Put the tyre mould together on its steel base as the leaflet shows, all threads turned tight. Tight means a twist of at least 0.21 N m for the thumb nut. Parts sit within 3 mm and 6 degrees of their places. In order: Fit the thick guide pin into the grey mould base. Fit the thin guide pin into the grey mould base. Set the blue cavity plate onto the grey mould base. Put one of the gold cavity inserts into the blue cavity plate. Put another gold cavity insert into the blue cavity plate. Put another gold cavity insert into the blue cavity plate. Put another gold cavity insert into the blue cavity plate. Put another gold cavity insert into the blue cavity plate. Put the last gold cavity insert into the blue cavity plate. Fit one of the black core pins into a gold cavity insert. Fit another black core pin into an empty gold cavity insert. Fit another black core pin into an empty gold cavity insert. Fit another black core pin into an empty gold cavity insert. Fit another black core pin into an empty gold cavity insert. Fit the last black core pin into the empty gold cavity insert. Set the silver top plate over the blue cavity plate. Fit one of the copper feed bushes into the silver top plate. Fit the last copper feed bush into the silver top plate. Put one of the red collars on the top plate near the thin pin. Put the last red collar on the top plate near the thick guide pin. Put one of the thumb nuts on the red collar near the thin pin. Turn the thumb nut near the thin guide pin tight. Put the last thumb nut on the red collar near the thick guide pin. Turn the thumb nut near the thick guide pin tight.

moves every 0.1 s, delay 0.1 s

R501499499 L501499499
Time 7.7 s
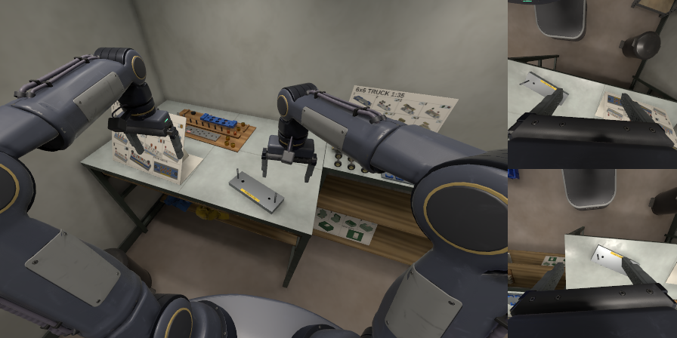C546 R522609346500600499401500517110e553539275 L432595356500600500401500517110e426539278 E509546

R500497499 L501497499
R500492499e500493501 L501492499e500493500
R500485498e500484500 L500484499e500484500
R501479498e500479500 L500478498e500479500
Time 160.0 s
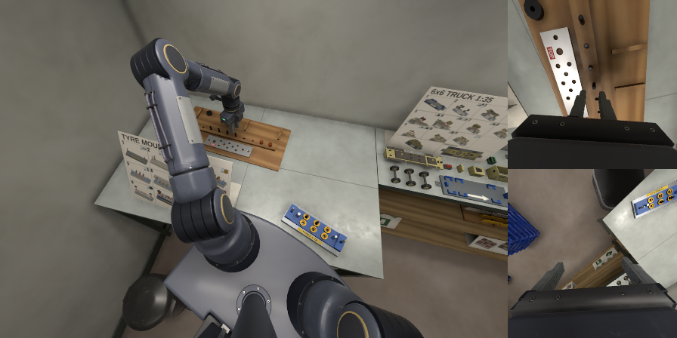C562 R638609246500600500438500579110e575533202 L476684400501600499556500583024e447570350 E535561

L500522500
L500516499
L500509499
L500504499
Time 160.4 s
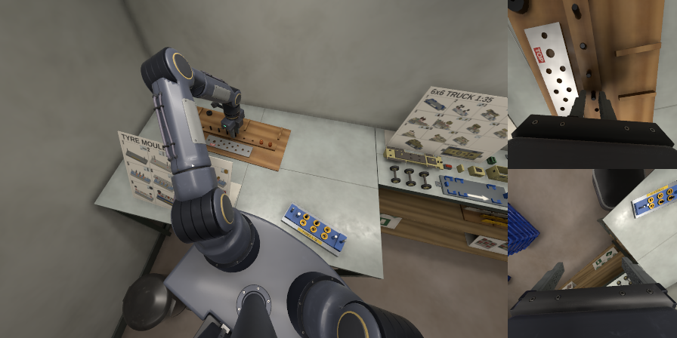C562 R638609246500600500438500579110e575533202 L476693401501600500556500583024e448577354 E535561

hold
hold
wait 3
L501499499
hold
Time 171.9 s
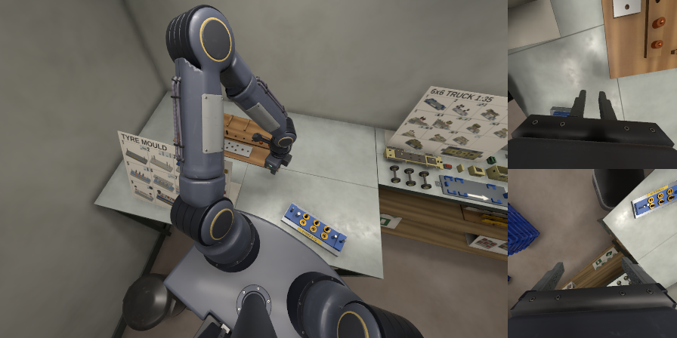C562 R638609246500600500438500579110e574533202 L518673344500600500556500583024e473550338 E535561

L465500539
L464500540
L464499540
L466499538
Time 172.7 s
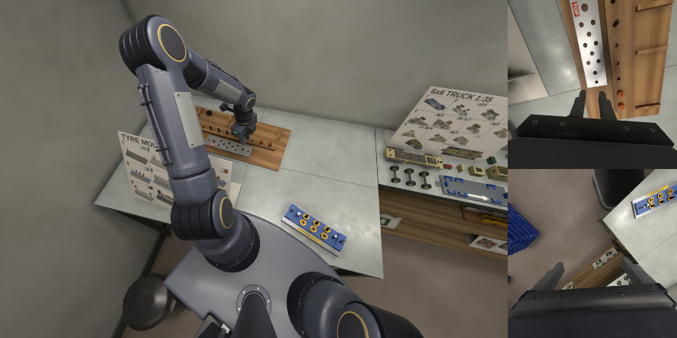C562 R638609246500600500438500579110e575533202 L488673379500600500556500583024e451557341 E535561

L466502539
L467504537
L470512532
L476520526
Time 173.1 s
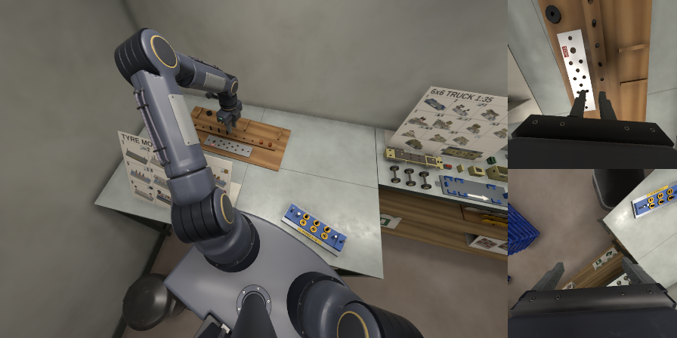C562 R638609246500600500438500579110e575533202 L473674397500600500556500583024e445564345 E535561

L485527516
L494530506
L498527501
L499521499
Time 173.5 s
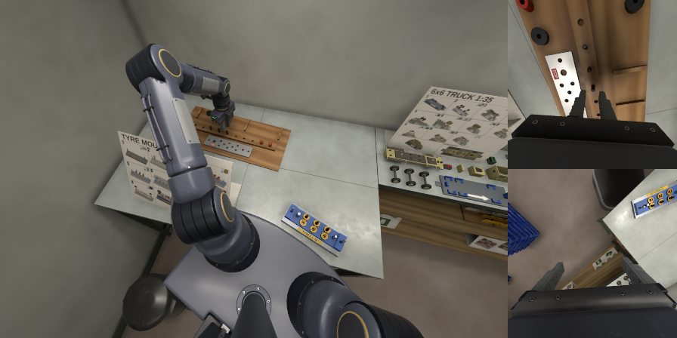C562 R638609246500600500438500579110e575533202 L466685404500600500556500583024e443574351 E535561

L500514500
L500508499
hold
L500500499
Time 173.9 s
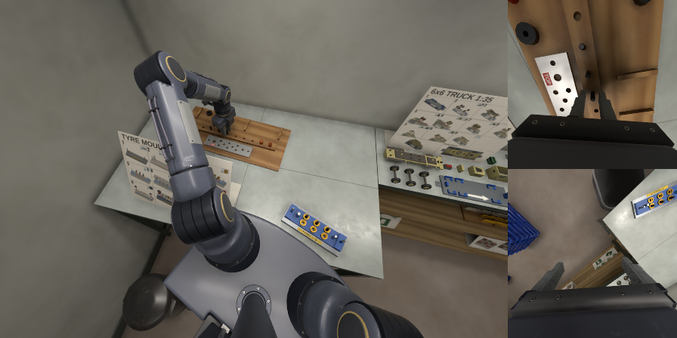C562 R638609246500600500438500579110e575533202 L466693405500600500556500583024e443579353 E535561

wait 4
L500499498
L501499498
hold
hold
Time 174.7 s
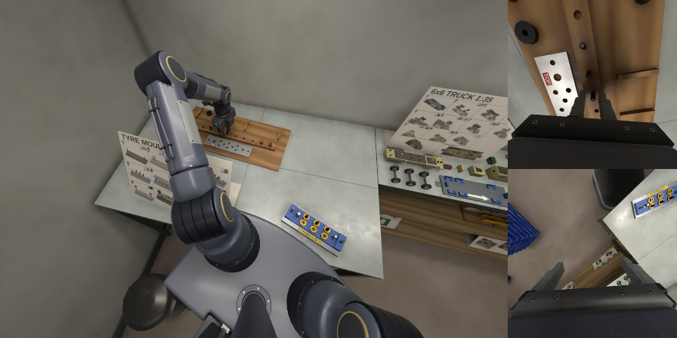C562 R638609246500600500438500579110e575533202 L466693404500600500556500583024e444579353 E535561

hold
L500499499500500500476
hold
hold
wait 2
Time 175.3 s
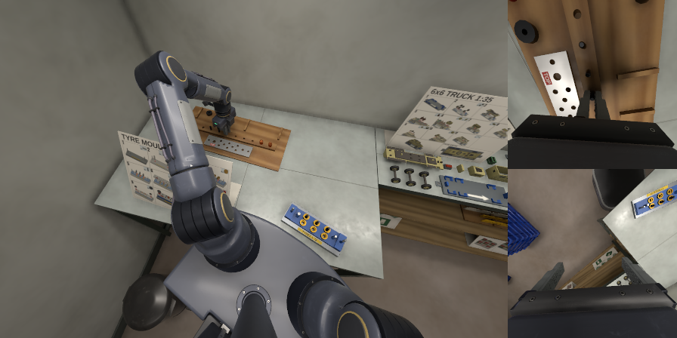C562 R638609246500600500438500579110e575533202 L466693404500600500556500583008e444579353 E535561

hold
L499499499
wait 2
L499492499
L500482499
L502466496
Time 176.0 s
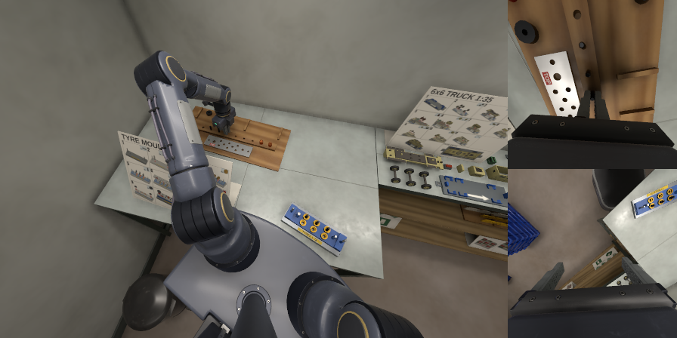C562 R638609246500600500438500579110e575533202 L466692404500600500556500583008e443578353 E535561

L506456492
L512455483500502500500
L519462474500504500500
L527476465500506500500
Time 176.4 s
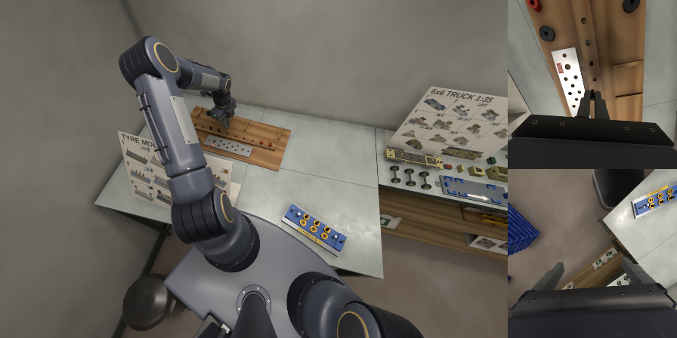C562 R638609246500600500438500579110e575533202 L468675401500600500557500582008e444566346 E535561

L532489458499507500500
L533496455499509500500
L533498456500510499500
L534499455500510499500
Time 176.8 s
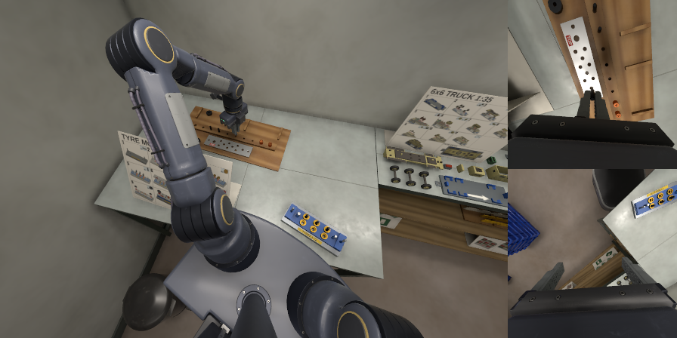C562 R638609246500600500438500579110e575533202 L481669384499600500565500576008e448556339 E535561

L533499456499510500500e511492495
L533500455499511500500e512494497
L533500455500512500500
L533499455500512500500
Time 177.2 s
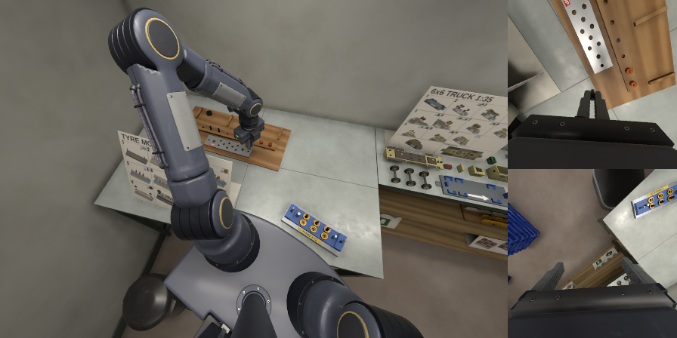C562 R638609246500600500438500579110e575533202 L496669364500600500577500564008e453551336 E535561

L534499454500512499500
L534500454500512499500
L533500455499512500500
L533499456499512500500
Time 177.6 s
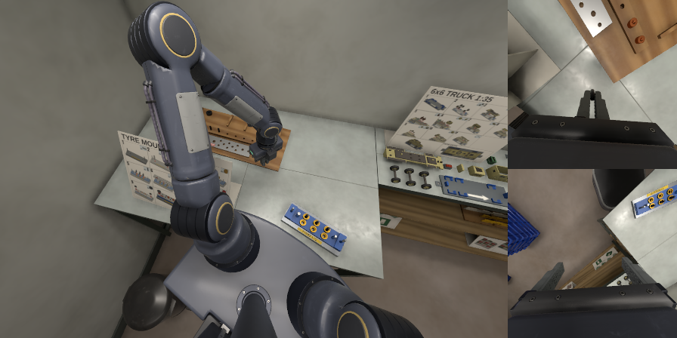C562 R638609246500600500438500579110e575533203 L511669345500600501587500549007e463549336 E535561

L533499456500512500500
L533500455500512500500
L534500455500512500500
L533499456500511499500
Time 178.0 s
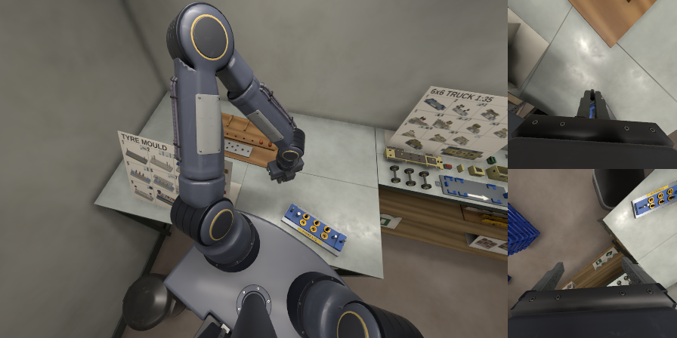C562 R638609246500600500438500579110e574533202 L526669326500600500595500532007e478549336 E535561

L533499456500510499500
L533500455499510500500e542509493
L532501456499509500500e541511492
L532506457500508499500
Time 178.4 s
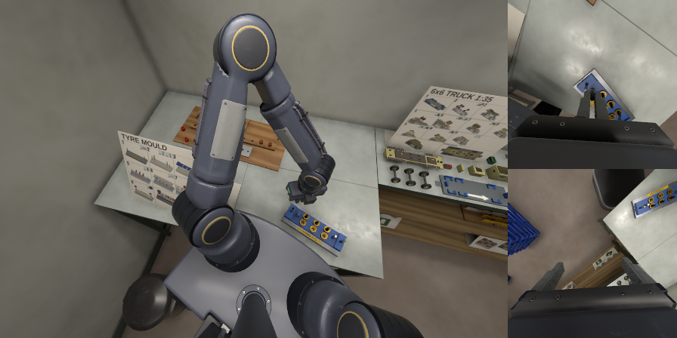C562 R638609246500600500438500579110e574533203 L540669306499600500599500517007e496552333 E535561

L529514461500507499500
L521526471
L513534481
L505530491
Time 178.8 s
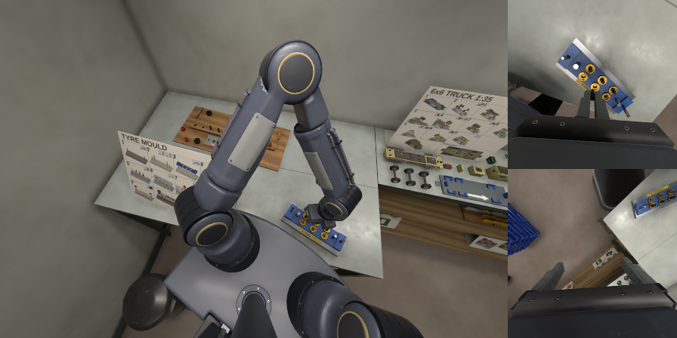C562 R638609246500600500438500579110e574533203 L552675290500600500600500507007e515559327 E535561

L501521497
L499509500
hold
hold
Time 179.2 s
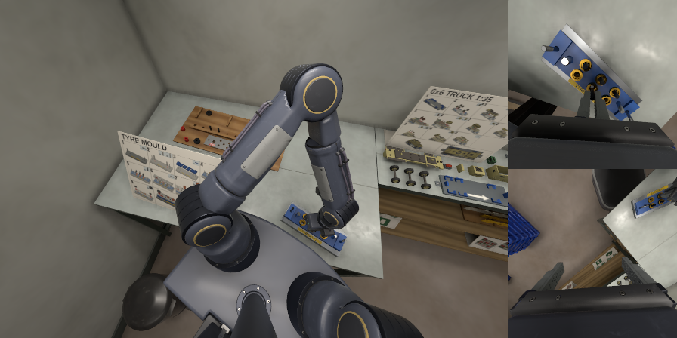C562 R637609246500600500438500579110e574533203 L554685287500600500600500507007e523564324 E535561

L499500500
L499500500
hold
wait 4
L498499501
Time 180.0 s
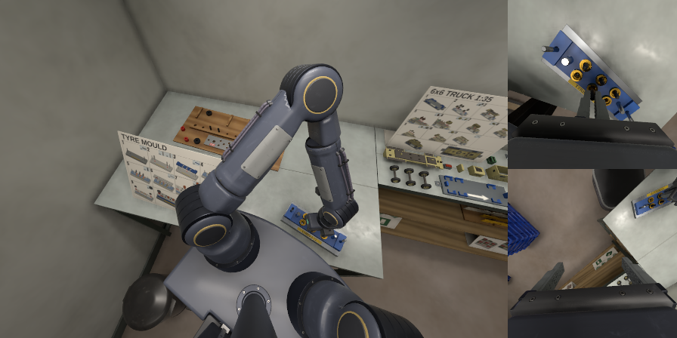C562 R638609246500600500438500579110e574533203 L554685288500600500600500507007e523564324 E535561

hold
L498500500
hold
hold
hold
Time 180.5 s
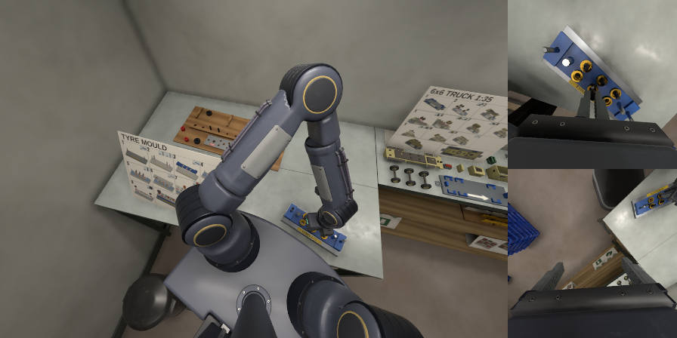C562 R638609246500600500438500579110e574533203 L554685288500600500600500507007e523564324 E535561

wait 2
L499500500
L499502500
L499504500
L499503500
L499502500
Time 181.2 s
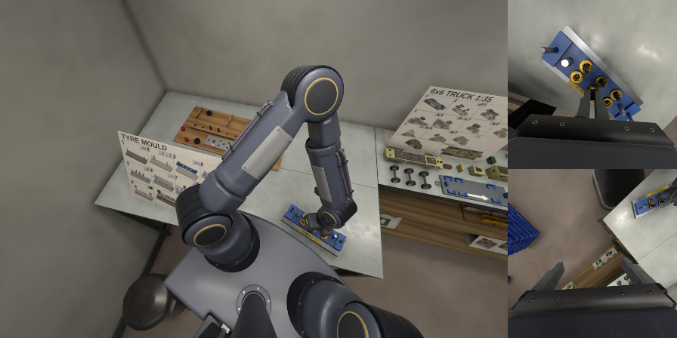C562 R638609246500600500438500579110e574533203 L554687288500600500600500507007e524565324 E535561

hold
L499502500
L499503500
L499504500
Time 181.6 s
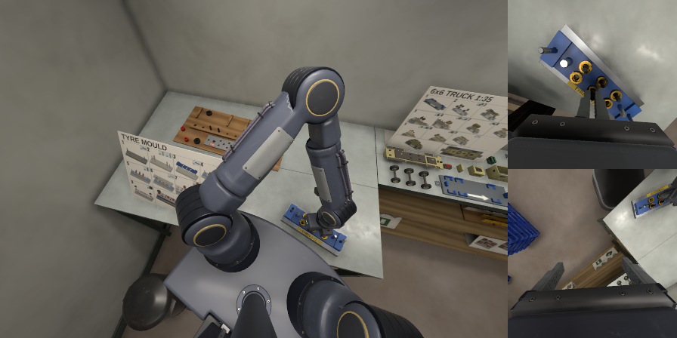C562 R638609246500600500438500579110e574533203 L554688288500600500600500507007e524566324 E535561

L499504500
L498503500
L498503500
L499503499
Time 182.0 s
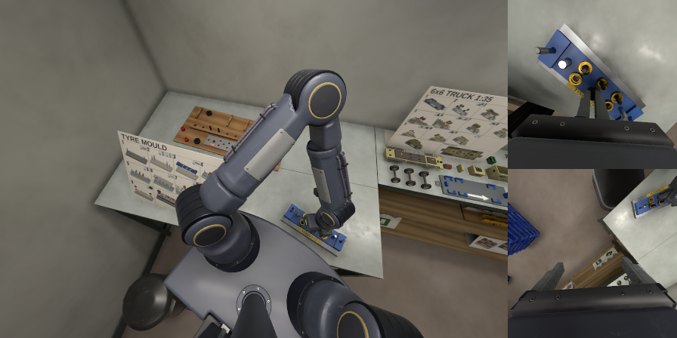C562 R638609246500600500438500579110e574533203 L554689288500600500600500507007e526567324 E535561

hold
hold
L499499500
hold
hold
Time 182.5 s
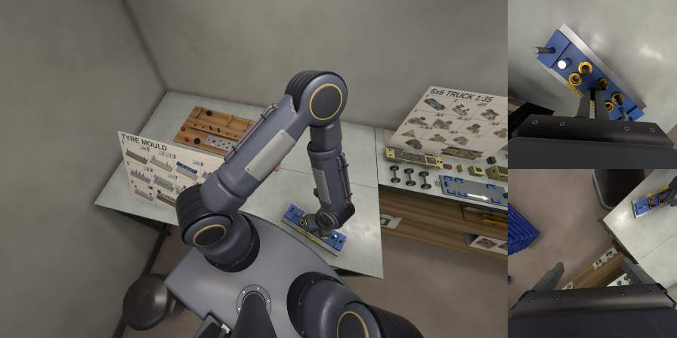C562 R638609246500600500438500579110e574533203 L554690288500600500600500507007e526567324 E535561

hold
L499500500500500500516
hold
hold
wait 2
